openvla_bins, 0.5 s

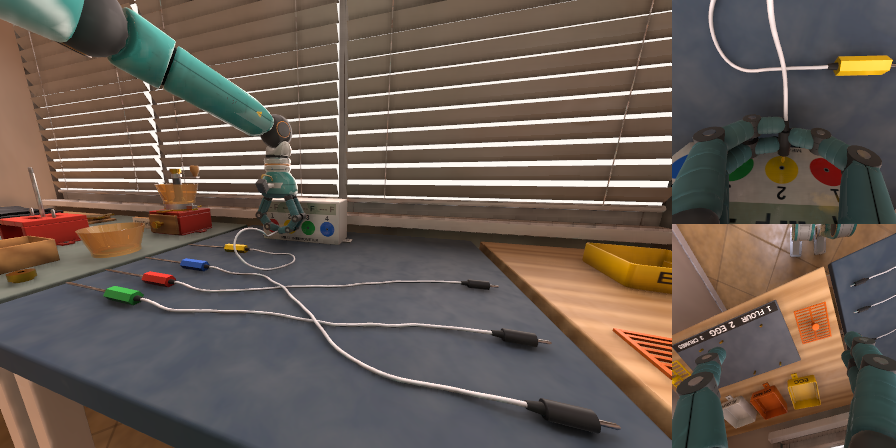R 386 -100 35, 0 98 21, -80 -12 58, 126, tips 0 -75 146, 12 74 147, -12 74 147. L -135 22 552, 0 98 20, -96 -6 28, 4, tips 0 12 129, 12 -7 130, -12 -11 131. Base. Head 37 12. Camera 169, 0 -98 -21

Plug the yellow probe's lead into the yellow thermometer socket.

128 128 128 128 128 128 255 128 128 128 128 128 128 128 128 128 131 127 134 128 131 128 0 128 127 127 128 129 128 128 129 127 128 128 128 128 128
